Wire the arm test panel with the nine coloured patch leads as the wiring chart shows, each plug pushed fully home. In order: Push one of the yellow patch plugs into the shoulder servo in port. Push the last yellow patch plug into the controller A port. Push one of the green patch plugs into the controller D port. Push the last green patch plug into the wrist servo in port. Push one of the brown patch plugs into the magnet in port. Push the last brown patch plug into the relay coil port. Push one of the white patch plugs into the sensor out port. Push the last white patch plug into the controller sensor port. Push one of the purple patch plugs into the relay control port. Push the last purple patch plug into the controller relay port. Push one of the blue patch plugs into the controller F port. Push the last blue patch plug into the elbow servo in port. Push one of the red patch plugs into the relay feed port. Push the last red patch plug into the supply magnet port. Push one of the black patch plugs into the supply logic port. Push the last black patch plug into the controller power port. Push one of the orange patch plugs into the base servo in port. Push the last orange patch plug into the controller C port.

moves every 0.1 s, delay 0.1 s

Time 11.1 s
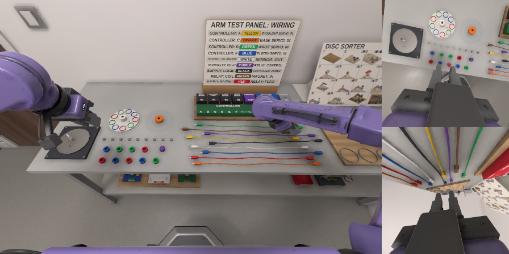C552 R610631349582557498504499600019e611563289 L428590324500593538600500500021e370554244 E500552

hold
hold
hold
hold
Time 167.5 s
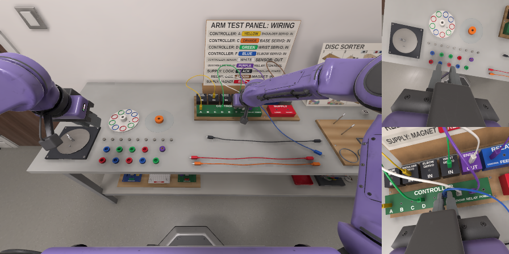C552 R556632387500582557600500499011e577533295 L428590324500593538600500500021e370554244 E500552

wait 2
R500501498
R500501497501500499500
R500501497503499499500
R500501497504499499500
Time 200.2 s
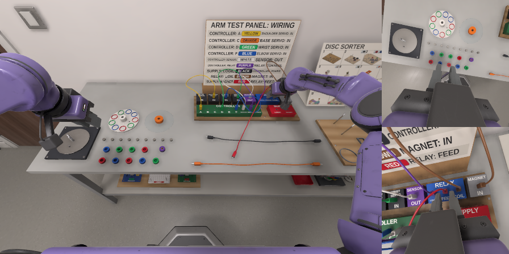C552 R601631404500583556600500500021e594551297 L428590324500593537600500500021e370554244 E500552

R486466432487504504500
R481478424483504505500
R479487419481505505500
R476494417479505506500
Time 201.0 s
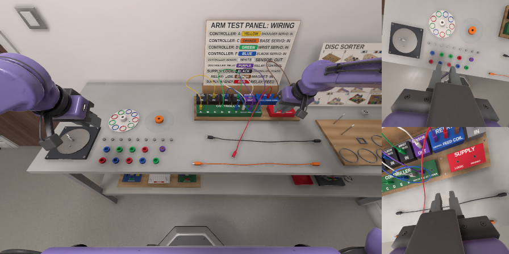C552 R591618362496596529599507490021e593521275 L428590324500593537600500500021e370554244 E500552

R469505428472507507500
R469505437472507508500
R469505445472507508500
R468505456472507508500
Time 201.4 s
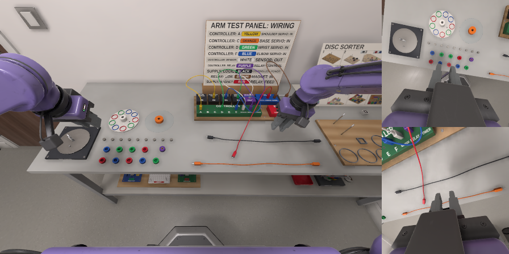C552 R582619340490599503597510480021e591516270 L428590324500593538600500500021e370554244 E500552

R468505464472507508500
R468505475472507508500
R468505483473507508500
R468505492473507508500
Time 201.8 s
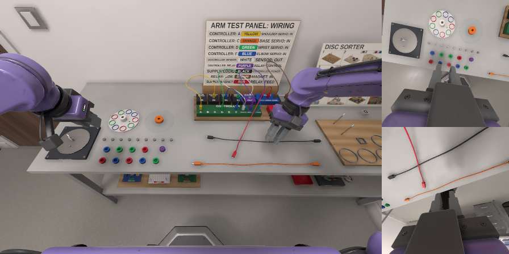C552 R572621328482595477595511470021e589518274 L428590324500593538600500500021e370554244 E500552

R468505499473507508500
R468506506473507508500
R469508511474507508500
R469512515474507507500
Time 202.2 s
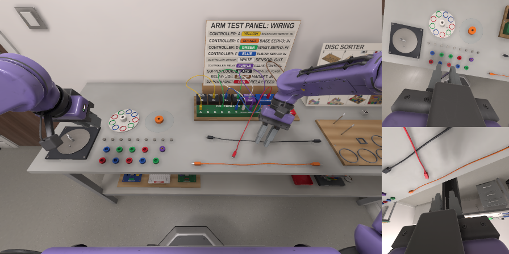C552 R563622326472584453591508460021e586526285 L428590324500593538600500500021e370554244 E500552

R470516517475507507500
R473523518477506507500
R477529517481505506500
R483533513486504505500
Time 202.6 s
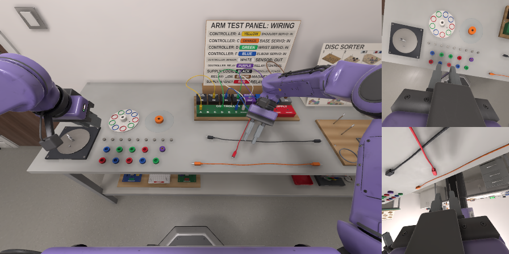C552 R554626331463566435588503452021e582541298 L428590324500593538600500500021e370554244 E500552

R489532508
R494524504
hold
R499506500499501500500
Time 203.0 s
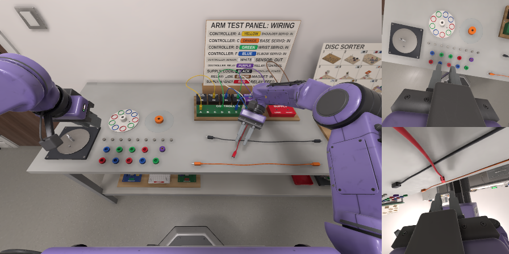C552 R550635334458556429586500450021e579557304 L428590324500593538600500500021e370554244 E500552

hold
R500501500
R500500500500500500500
hold
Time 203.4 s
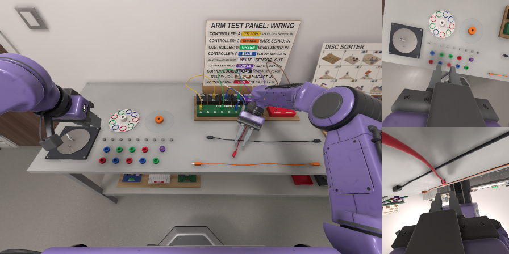C552 R549637334458556428586500449021e578558305 L428590324500593538600500500021e370554244 E500552

hold
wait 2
R497504494
R493509488
R490515484
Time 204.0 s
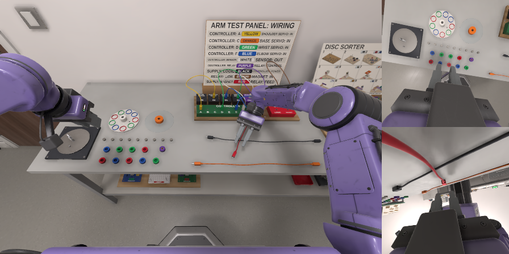C552 R549637334458556429586500449021e578558305 L428590324500593538600500500021e370554244 E500552

R490518485
R493519489
R496518493
R498516496
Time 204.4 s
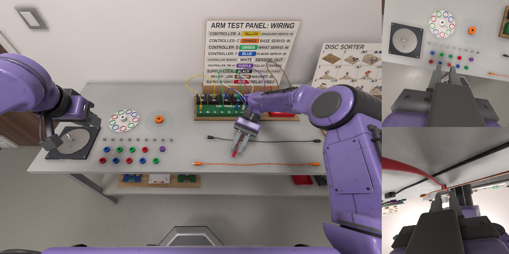C552 R546642330458556428586500449021e578558305 L428590324500593538600500500021e370554244 E500552

R499512498
hold
R500504500
hold
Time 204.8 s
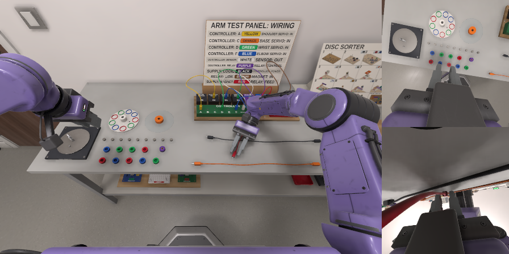C552 R546646329458556428586500449021e577560305 L428590324500593538600500500021e370554244 E500552

R501501500500500500479
hold
hold
hold
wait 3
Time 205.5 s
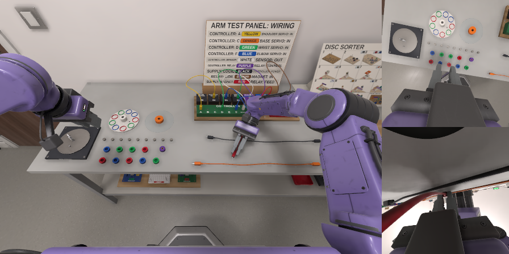C552 R546646329458556428586500449011e577560306 L428590324500593538600500500021e370554244 E500552

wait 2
R502487501502499499500
R505472503503499499500
R510453507507498498500
R516441511510497497500
R522434516513496496500
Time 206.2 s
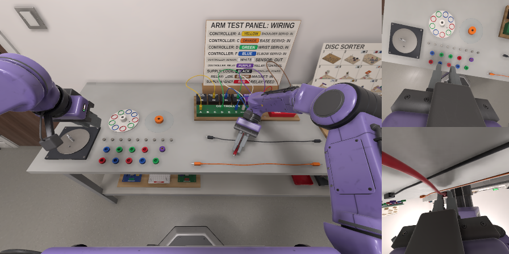C552 R547640330459558430586501450011e578555304 L428590324500593537600500500021e370554244 E500552

R527433520516495496500
R532434523518495495500
R536436525520494495500
R539437527522494494500
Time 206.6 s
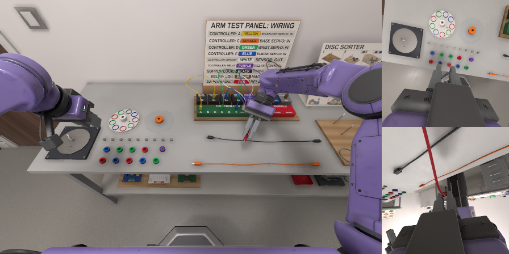C552 R554621335464570438589505454011e581540297 L428590324500593537600500500021e370554244 E500552

R542439529523493493500
R544442530524493493500
R546446532525493492500
R547451533526493492500
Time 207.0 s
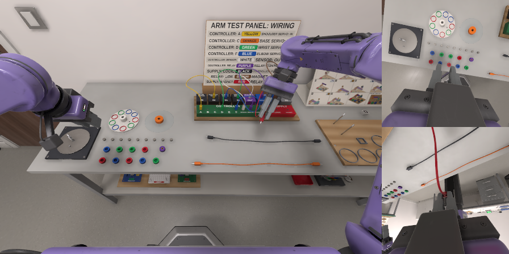C552 R566602344472584454592509461011e583529289 L428590324500593538600500500021e370554244 E500552

R549456534526493492500
R550461534526493492500
R552466536526493493500
R553473537526493492500
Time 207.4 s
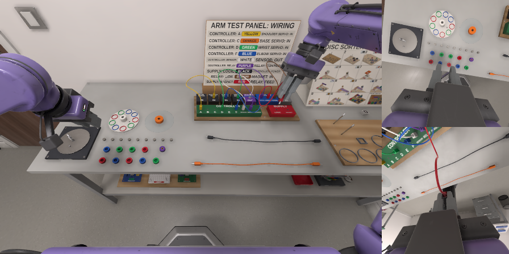C552 R580588354482595477595511471011e586524284 L428590324500593538600500500021e370554244 E500552

R554481537526493492500e518502491
R554490537526493492500e520504491
R553499537526493492500e523505491
R551511536526493492500e524506490
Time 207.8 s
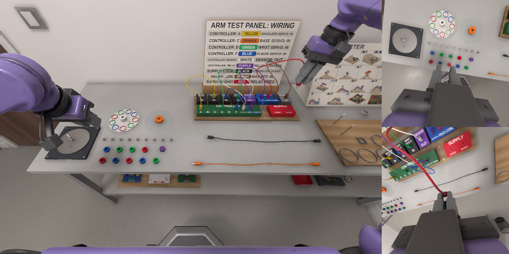C552 R596581365490599501598511481011e590524281 L428590324500593538600500500021e370554244 E500552

R549524534526493492500e525507489
R544540530526493493500
R538553527526493493500
R530564521523494494500
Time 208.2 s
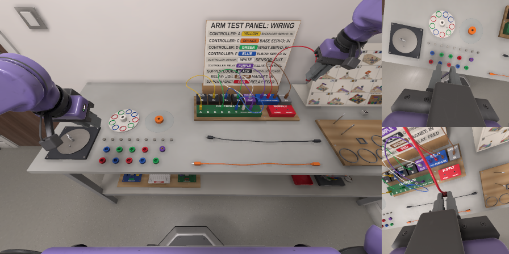C552 R611586375496596527599507490011e598526278 L428590324500593538600500500021e370554244 E500552

R522571517521495494500
R514574513517496495500
R509575511514496496500
R505570510510497497500
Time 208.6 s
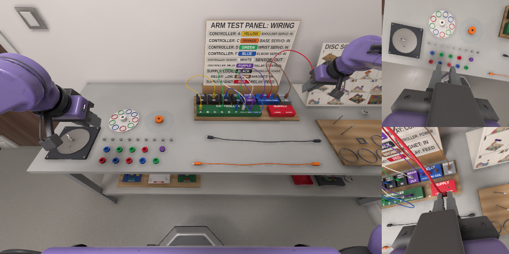C552 R619605381499588547600503497011e605531277 L428590324500593538600500500021e370554244 E500552

R502563510507498498500
R500553509505499499500
R499542508
R499528505
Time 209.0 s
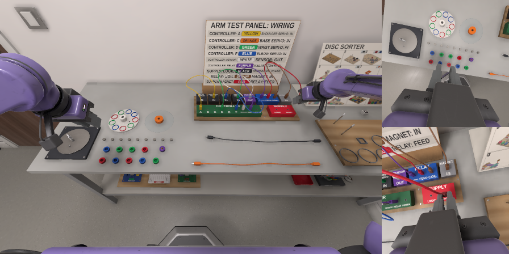C552 R621624385500584555600500500011e608539281 L428590324500593538600500500021e370554244 E500552

hold
hold
hold
R499501500
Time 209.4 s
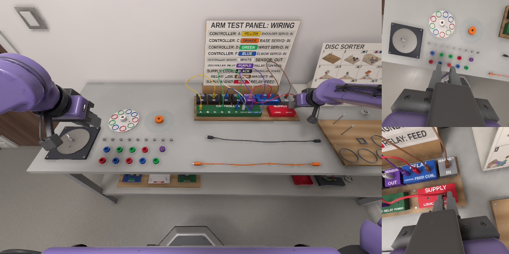C552 R621631386500583556600500500011e608543283 L428590324500593538600500500021e370554244 E500552

hold
hold
hold
hold
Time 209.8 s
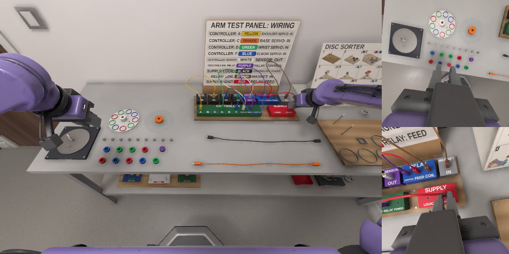C552 R620631386500583556600500500011e608544284 L428590324500593538600500500021e370554244 E500552

hold
hold
hold
hold
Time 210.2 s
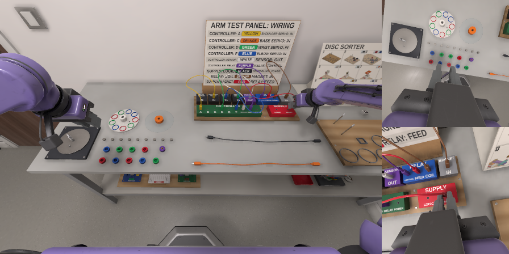C552 R620631386500583556600500500011e608544284 L428590324500593538600500500021e370554244 E500552

hold
R500502500
R500504500
R500505500
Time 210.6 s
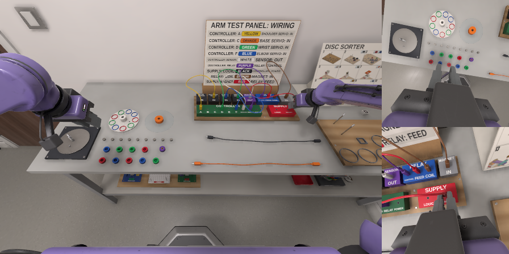C552 R620632386500583556600500500011e608544284 L428590324500593538600500500021e370554244 E500552

R500506500
R500506500
R500507500
R500507500
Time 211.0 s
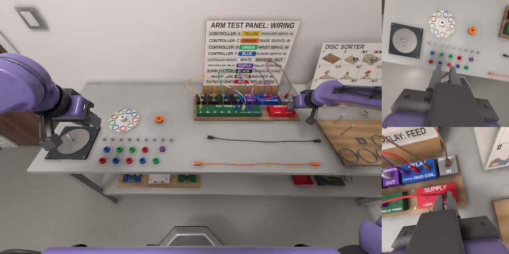C552 R620633386500583556600500500011e608544284 L428590324500593538600500500021e370554244 E500552

R500508500
R500509500
R500510500
R500511500
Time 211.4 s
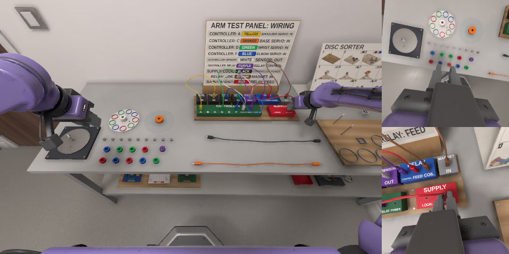C551 R621634387500582557600500500011e608545285 L428590324500593538600500500021e370554245 E500552

R500512500
R500514500
R500515500
R500516500
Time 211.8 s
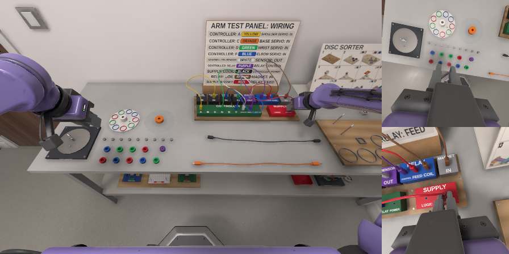C551 R621635387501582557600499500011e609546286 L428590324500593538600500500021e370554245 E500552

R500515500
R500517500
R500519500
R501503502499500500500
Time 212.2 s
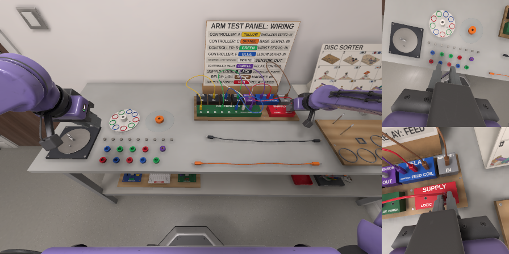C551 R621636387501581558600499500011e609547286 L428590324500593538600500500021e370554245 E500552

R501503501498500501500
hold
hold
hold
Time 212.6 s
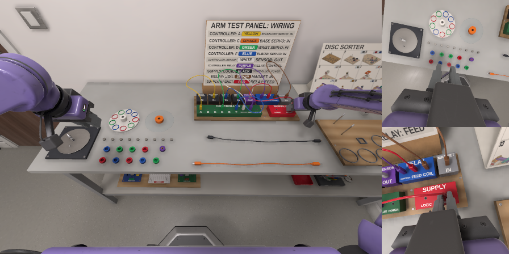C552 R621636386500582557600500500010e609546285 L428590324500593538600500500021e370554244 E500552

hold
R499503501498500500510
R499502501
hold
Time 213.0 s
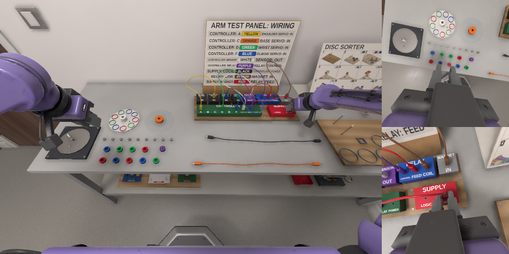C552 R621636386500582557600500500020e609546285 L428590324500593538600500500021e370554244 E500552

R500498499
hold
R500497498
R500490492
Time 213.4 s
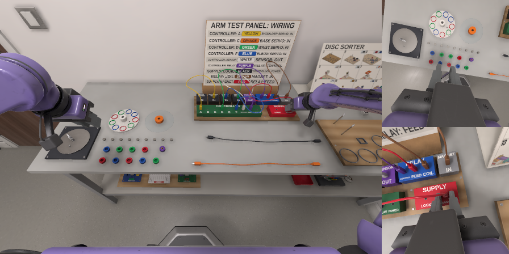C552 R620636386500583556600500500020e608546285 L428590324500593538600500500021e370554244 E500552

R500479484500499500500
R500464471499498499500
R501455460497497497500
R502457447493493493500
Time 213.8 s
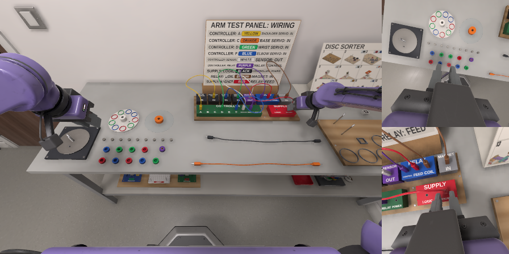C552 R620632382500583556600500500020e609541281 L428590324500593537600500500021e370554244 E500552

R504465439489490490500
R505477434486487487500
R506486434485486485500
R506493436484485485500
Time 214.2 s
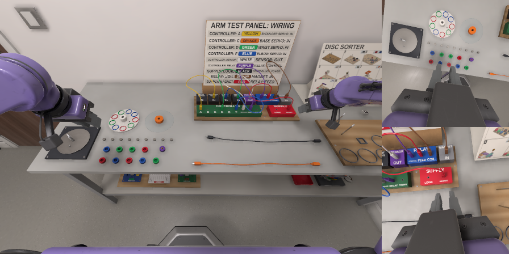C552 R621620367503587550599492509020e608528269 L428590324500593537600500500021e370554244 E500552

R506497439484484484500
R506500443483484484500
R506502447483484484500
R506503451483484484500e482483489
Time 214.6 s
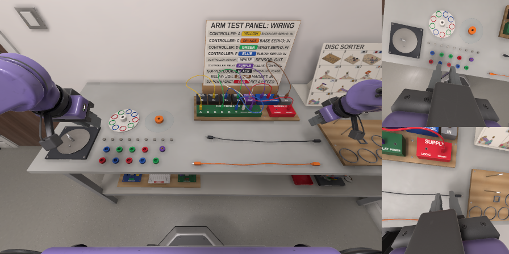C552 R623618348510592537594479527020e604519260 L428590324500593537600500500021e370554244 E500552

R506503455483485484500e482485493
R506503460483485484500e481487497
R506503465483485484500e479488502
R506503470484484484500e477490507
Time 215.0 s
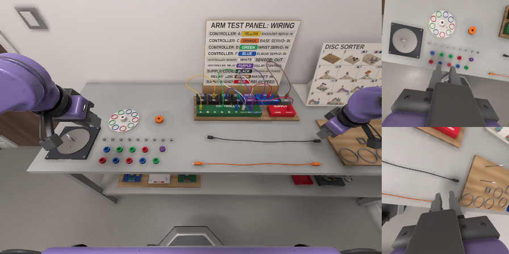C552 R625619334521595524584470545020e599514257 L428590324500593538600500500021e370554244 E500552

R506503476484484484500
R506503482484484484500
R506504487484484484500
R506503493484484484500
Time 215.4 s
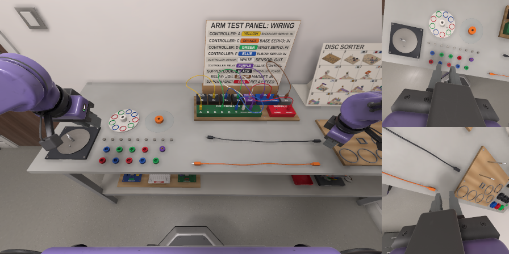C552 R627620326534593513570466563020e592511260 L428590324500593538600500500021e370554244 E500552

R506504498484485484500
R506503503484485484500
R506503508484485484500
R505503512485484485500
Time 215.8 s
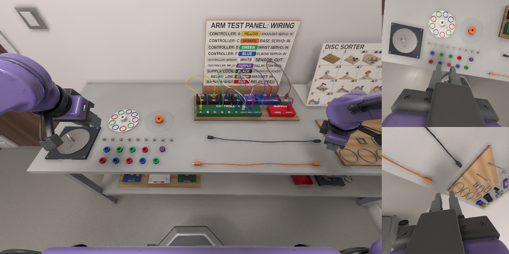C552 R628621325547588505552468579020e584512267 L428590324500593538600500500021e370554244 E500552

R506503516485484485500
R505504519485484485500
R506504523485484484500
R506506525484484484500e483522533
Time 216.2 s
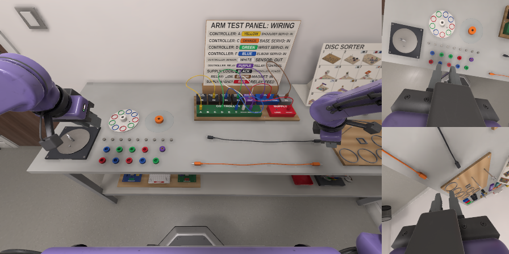C552 R630622329560580500534474591020e578515276 L428590324500593538600500500021e370554244 E500552

R506508527484484484500e484525533
R506511529485485484500e485529533
R506515529486485485500
R505521528487486486500
